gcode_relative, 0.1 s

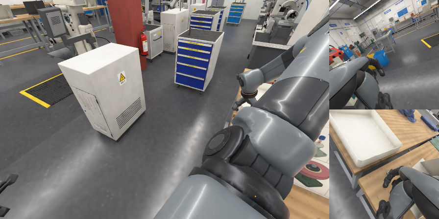R 152 -729 985, 26 13 -96, -77 -56 -29, 17, tips 18 23 107, 26 70 109, 6 44 75, -13 40 67. L 528 189 1049, 33 -2 -94, -77 -58 -26, 26, tips 17 -17 108, 27 -76 109, 6 -44 75, -13 -40 66. Base. Head -49 43. Camera 105 -62 1502, 48 -55 -68, -75 -66 0

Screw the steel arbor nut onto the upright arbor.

T1 G91 G1 X-16.0 Y-12.0 Z-10.3 A-0.1 B2.1 C-1.7 S17.6
T2 G91 G1 X0.0 Y0.0 Z0.0 A0.0 B0.0 C0.0 S26.5
